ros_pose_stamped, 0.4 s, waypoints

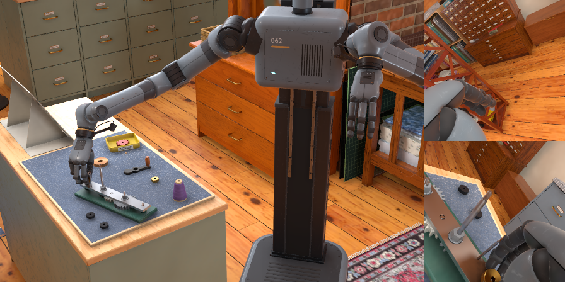R 412 -669 72, 0 0 -100, 100 3 0, 22, tips 17 28 124, 25 67 125, 6 67 124, -13 41 66. L 561 215 436, 0 1 -100, -100 1 0, 96, tips 17 13 122, 29 -106 123, 6 -107 125, -18 -107 121. Base. Camera 1977 253 1094, -85 -26 -45, -27 96 -3
right_pose: {position: {x: 0.4116, y: -0.6687, z: 0.0715}, orientation: {x: -0.697, y: -0.717, z: 0.003, w: 0.000}}
right_gripper: {position: 0.0220}
right_thumb: {thumb_x: 0.0169, thumb_y: 0.0284, thumb_z: 0.1239}
right_index: {index_x: 0.0253, index_y: 0.0669, index_z: 0.1248}
right_middle: {middle_x: 0.0056, middle_y: 0.0668, middle_z: 0.1243}
right_ring: {ring_x: -0.0131, ring_y: 0.0405, ring_z: 0.0662}
left_pose: {position: {x: 0.5610, y: 0.2155, z: 0.4360}, orientation: {x: -0.704, y: 0.710, z: 0.004, w: 0.002}}
left_gripper: {position: 0.0960}
left_thumb: {thumb_x: 0.0169, thumb_y: 0.0127, thumb_z: 0.1220}
left_index: {index_x: 0.0291, index_y: -0.1060, index_z: 0.1235}
left_middle: {middle_x: 0.0056, middle_y: -0.1069, middle_z: 0.1246}
left_ring: {ring_x: -0.0180, ring_y: -0.1070, ring_z: 0.1210}
base: {forward: 0.0000, left: 0.0000, turn_left: 0.000}

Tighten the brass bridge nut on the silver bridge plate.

right_pose: {position: {x: 0.4125, y: -0.6678, z: 0.0717}, orientation: {x: -0.751, y: -0.660, z: 0.000, w: 0.001}}
right_gripper: {position: 0.0046}
right_thumb: {thumb_x: 0.0180, thumb_y: 0.0380, thumb_z: 0.1216}
right_index: {index_x: 0.0253, index_y: 0.0614, index_z: 0.1236}
right_middle: {middle_x: 0.0056, middle_y: 0.0631, middle_z: 0.1230}
right_ring: {ring_x: -0.0132, ring_y: 0.0405, ring_z: 0.0620}
left_pose: {position: {x: 0.5608, y: 0.2161, z: 0.4361}, orientation: {x: -0.704, y: 0.710, z: 0.004, w: 0.002}}
base: {forward: -0.0001, left: 0.0000, turn_left: 0.000}
